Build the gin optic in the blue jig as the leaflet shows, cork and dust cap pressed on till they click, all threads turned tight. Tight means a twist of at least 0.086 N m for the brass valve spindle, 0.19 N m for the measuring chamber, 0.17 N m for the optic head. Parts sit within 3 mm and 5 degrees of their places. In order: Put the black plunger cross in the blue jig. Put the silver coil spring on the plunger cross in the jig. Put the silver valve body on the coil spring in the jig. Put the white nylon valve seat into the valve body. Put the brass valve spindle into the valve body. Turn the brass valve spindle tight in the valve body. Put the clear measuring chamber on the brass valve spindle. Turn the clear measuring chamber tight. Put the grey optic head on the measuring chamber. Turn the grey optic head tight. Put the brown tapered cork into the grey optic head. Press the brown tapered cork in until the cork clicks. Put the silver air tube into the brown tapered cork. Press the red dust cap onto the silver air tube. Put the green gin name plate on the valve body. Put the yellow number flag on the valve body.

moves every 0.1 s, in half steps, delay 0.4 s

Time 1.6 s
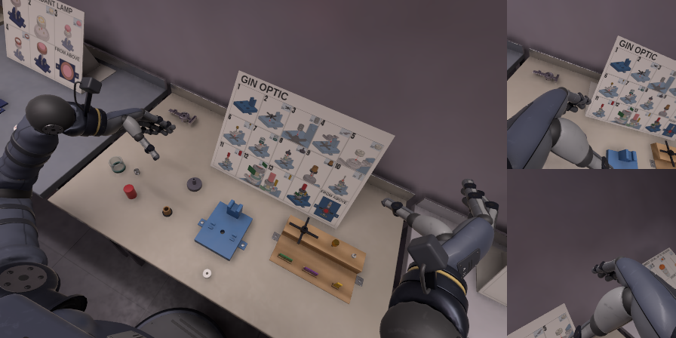C555 R579580298510541591591460509096t515488623i521606624m504606625r487607622l472604602e595624209 L458626354578559480491479403096t515512623i521394624m504394625r487393622l472396602e366653326

hold
R500496500 L500496500
R500488500e500488500 L500488500e500488500
R500476500e501476498 L500476500e498476499
R498464499e500464500 L500464500e500464500
R499454497e499458502 L501454498e501458503
R501448498e499454506 L501450498e505454504
R500450500e500454504 L500452500e501454503
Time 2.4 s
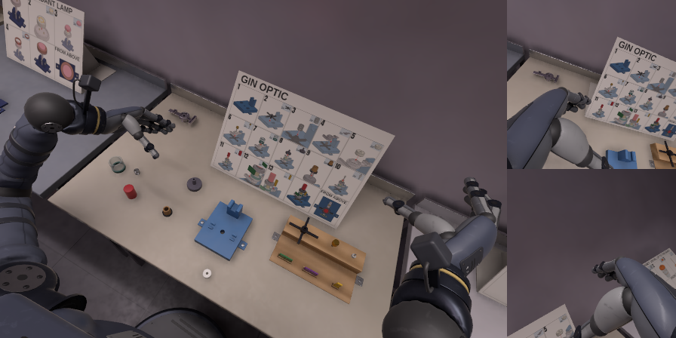C555 R579578298510541591591460509096t515488623i521606624m504606625r487607622l472604602e595621209 L458623354578559480491479403096t515512623i521394624m504394625r487393622l472396602e366651326

R500456500e499456502 L500456500e500456500
R500460500e501458498 L498458499e498458499
R500460500e500458500 L498458499e500458500
R500460500e500460500 L500460500e500460500
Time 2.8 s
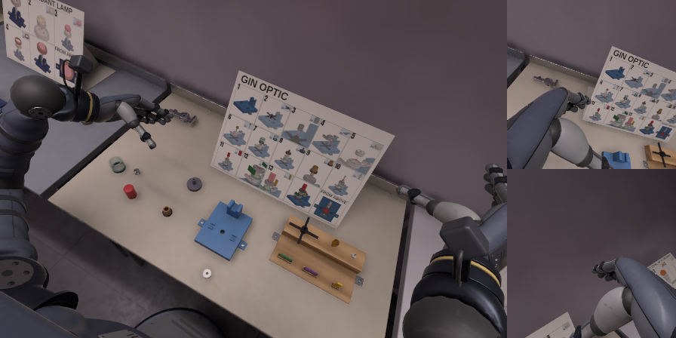C555 R579567298510541591591460509096t515488623i521606624m504606625r487607622l472604602e595612210 L458613354578559479491479403096t515512623i521394624m504394625r487393622l472396602e367641327

R500460500e500460500 L500460500e500460500
R500462500e501462498 L500462500e500462500
R500464500e501464498 L500464500e500464500
R500462500e500464500 L500462500e500464500
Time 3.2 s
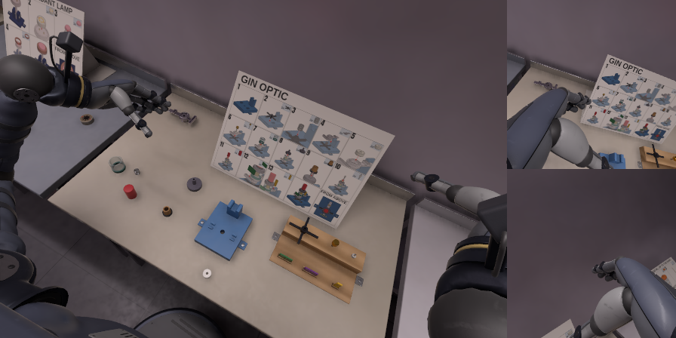C555 R579558298510541591591460508096t515488623i521606624m504606625r487607622l472604602e595603210 L457604354578559480491479403096t515512623i521394624m504394625r487393622l472396602e366632327

R500460500e500462500 L500460500e500462500
R500462500e500462500 L500462500e500462500
R500466500e501464498 L500464500e500464500
R501466498e501464498 L500466500e499464497
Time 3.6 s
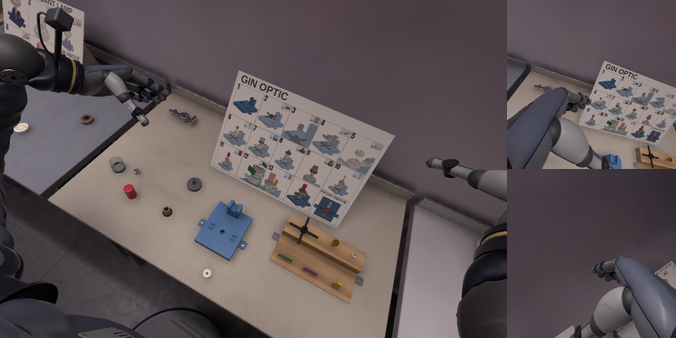C555 R579550298510541591591460509096t515488623i521606624m504606625r487607622l472604602e595595210 L457596354578559480491479403096t515512623i521394624m504394625r487393622l472396602e366624327

R501462498e501460498 L500462500e499460497
R498462499e500458496 L501462498e497460497
R498470499e501466494 L501470498e496468494
R500484500e501480494 L500484500
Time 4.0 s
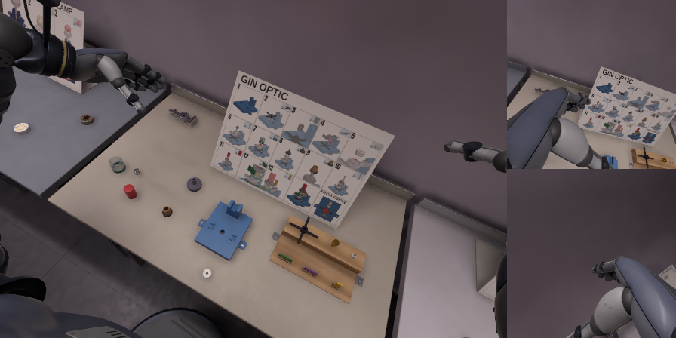C555 R579542298510541591591460509096t515488623i521606624m504606625r487607622l472604602e595587210 L457588354578559480491479403096t515512623i521394624m504394625r487393622l472396602e366616326

R500494500e500494500
hold
hold
hold
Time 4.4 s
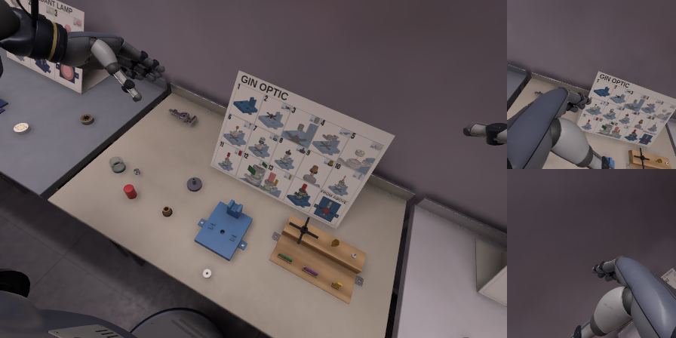C555 R579536298510541591591460508096t515488623i521606624m504606625r487607622l472604602e595580209 L458582354578559480491479403096t515512623i521394624m504394625r487393622l472396602e366609325

hold
B497500497
B490500490
B483500483
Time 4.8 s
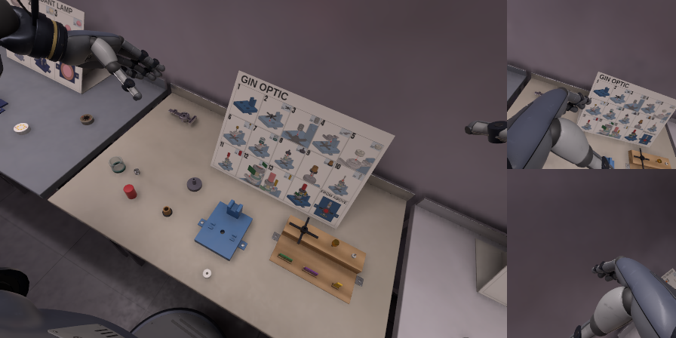C555 R579536298510541591591460509096t515488623i521606624m504606625r487607622l472604602e595580209 L458582355578559479491479403096t515512623i521394624m504394625r487393622l472396602e366609326

L497496492 B484500485
hold
hold
hold
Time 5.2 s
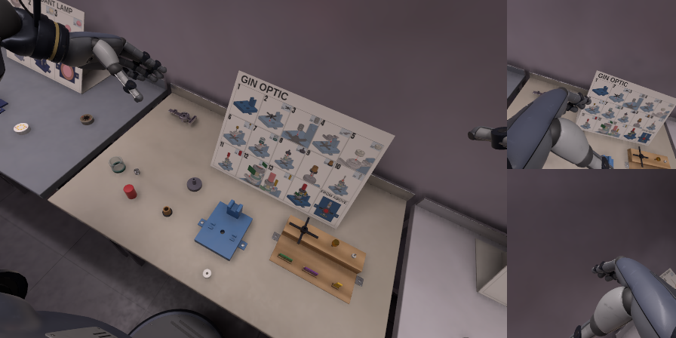C555 R579537293512542590591460506096t515488623i521606624m504606625r487607622l472604602e592580203 L459582352577559477488478403096t515512623i521394624m504394625r487393622l472396602e367609325

B500500500
Ri499500500m500495500r500499500
Ri497500500m500471496r500482501l500495503
Ri495500500m501446477r501452490l503467506
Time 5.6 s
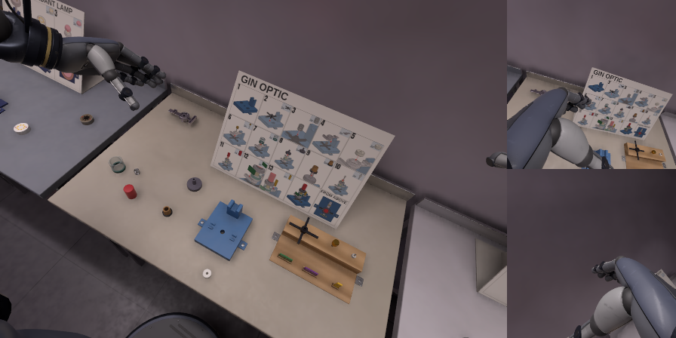C555 R579536288513541590591460505096t515488623i521606624m504606625r487607622l472604602e591580199 L460582349577559477487479403096t515512623i521394624m504394625r487393622l472396602e367609324

Ri495500500m502447460r502437461l507440489
Rm502468455r502456449l507442460
Rr501482459l502470454
Rr501498483l500494469
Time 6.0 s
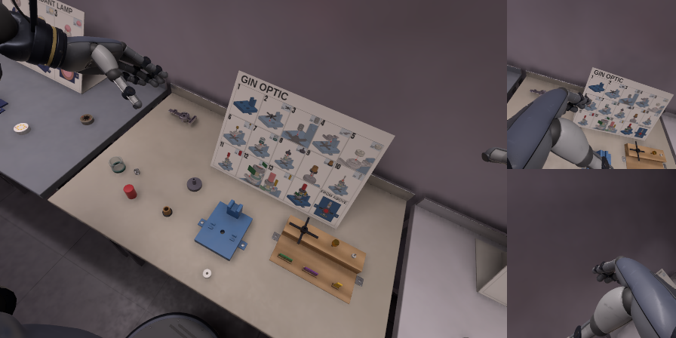C555 R578536287513541590591460505088t515488623i518605624m504575620r488585622l472594607e591580199 L459581348577559477487479403096t515512623i521394624m504394625r487393622l472396602e367609324

Rl501502489
R500498496m500500499r500500496l501500496
Rt500502500i500496501l501500498 Lt500499500i500501500m500502500r500502500l500501501
Rt500510502i500485502 L496502500504502500500t500490501i500510501m500510500r500510500l500507504
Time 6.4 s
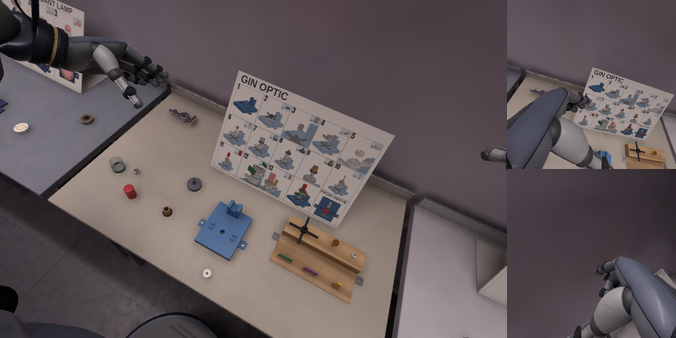C555 R579536289513541590591460505072t515488623i515605624m506544576r490540570l478539564e591580199 L460582349577559476487479403096t515512623i521394624m504394625r487393622l472396602e367609324

R499498502t500513501i500483501 L487506499511506500500t500489501i500513501m500512500r500512500l500508504
R498496499t500515501i500487501 L479514497517510501500t500485501i500514501m500512500r500512500l501508504
Rt500511500i500489500 L476524496524514500500t500487500i500512500m500512500r500512500l501509504
Rt500511500i500488500 L476534496529516500500t500488500i500511500m500512500r500512500l500508503
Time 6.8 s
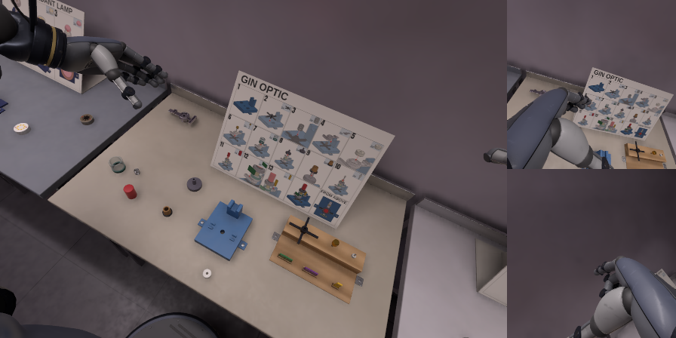C555 R579536288513541590591460505066t515491624i515600625m506544575r490540567l479539560e591580199 L459582349577559477486480403096t515509624i521398625m504397625r487397622l472398603e367610324

Rt500512500i500490500 L479540497530518501500t500495500i500509500m500512500r500511500l500510502
Rt500511500i500494500 L481544498530518502500t500492500i500503500m500502500r500506500l500508501
Rt500510500i500495500 L482546496530520502500t499500500m500501500r500501500l500504500
Rt500503499i500493499m500500499r500500499 L482544496531520503500t500496500i500502500m500502500r500502500l500502500
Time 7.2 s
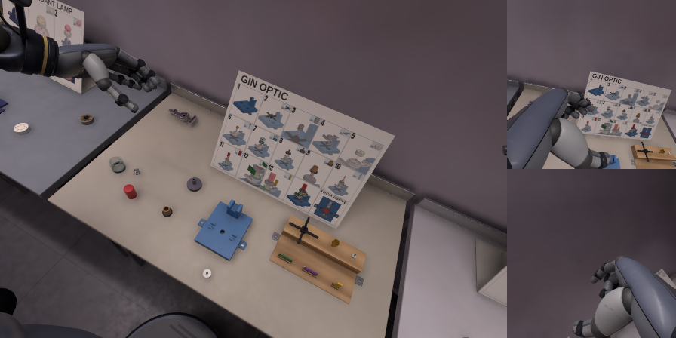C555 R578536288513541590591460505041t515507625i515582626m506544575r490540567l479539559e591579199 L455587348575563480477496403063t515492624i521415626m504413625r488413622l473409609e363618317

Rt500498500i500498500 L484544497531520503500t501489499i500508499m500506499
Rt500501500i500497500 L484546497531520503500t501500500i500501500m500501500r500501500l500499500
Rt501515498i502486497m500500498r500501498l500501499 L484546497531522505500t500501500i500499500m500501500l500501500
Rt500504500i500499500m500500501r500501500l500501500 L486546498531522505500m500499500
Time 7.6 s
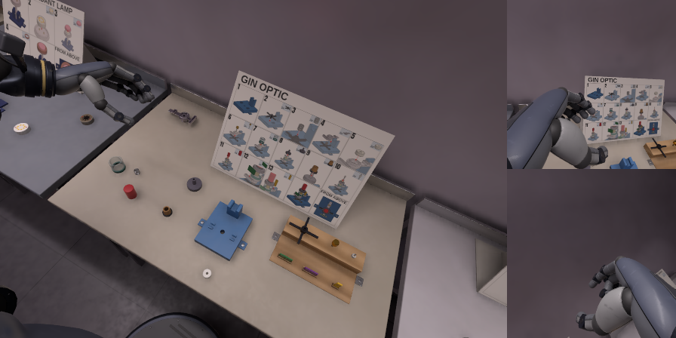C555 R579536288513541590591460505024t515519624i515573625m506544574r490540567l479539559e591579199 L450597348571568484463517409054t515488624i521419626m504418625r488418622l472417610e364632307

Ri499503500m500500501 L488546497529522504500
Rr500500501l500500501 L488546497529522504500
L488546497528524506500
L488546497528524506500
